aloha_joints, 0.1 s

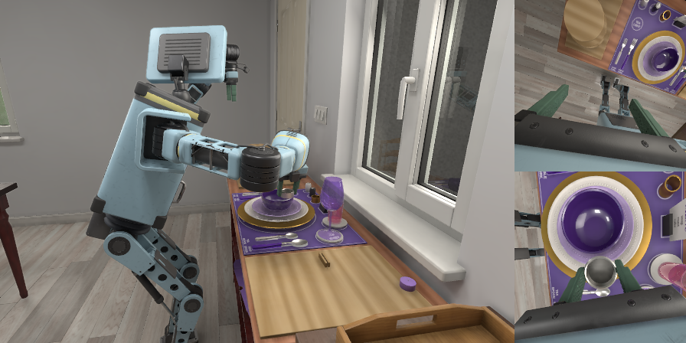R joints 105 56 -82 112 -85 78 -37, 467 -211 140, -1 30 -95, 100 3 0, 53. L joints 160 50 -86 107 131 -115 68, 355 246 471, 0 0 -100, 0 -100 0, 110. Torso joints 413. Base. Camera 79 -1151 524, 27 92 -29, 96 -28 -1
[2.785, 0.872, -1.495, 1.869, 2.289, -2.007, 1.185, 1.00, 1.841, 0.974, -1.425, 1.953, -1.484, 1.356, -0.648, 0.48, 0.413, 0.000, 0.000, 0.000]

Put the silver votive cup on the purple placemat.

[2.784, 0.873, -1.495, 1.871, 2.289, -2.006, 1.185, 1.00, 1.845, 0.825, -1.424, 1.875, -1.538, 1.339, -0.508, 0.39, 0.413, 0.000, 0.000, 0.000]
